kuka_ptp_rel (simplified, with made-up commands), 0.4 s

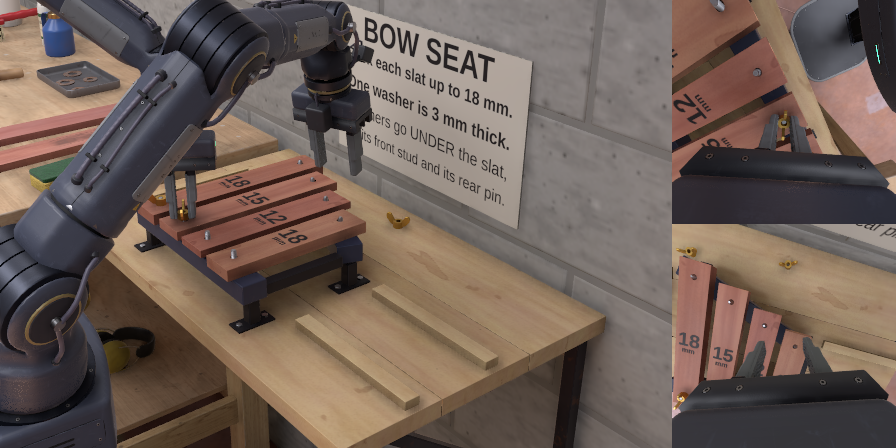R joints -13 47 18 65 -33 71 12, 593 -37 173, 16 7 -98, 39 -92 0, 53. L joints -17 27 13 112 -29 56 -71, 379 71 109, 0 0 -100, -87 49 0, 16. Torso joints 519. Base. Camera -152 -1135 735, 50 74 -45, 83 -56 -1

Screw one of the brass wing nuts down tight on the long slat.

R: PTP_REL {A1 -0.02, A2 -0.04, A3 0.00, A4 0.06, A5 -0.01, A6 -0.02, A7 0.04}
L: PTP_REL {A1 8.71, A2 1.33, A3 10.76, A4 0.07, A5 -5.16, A6 2.26, A7 -47.28}
L: GRIP(0.5)
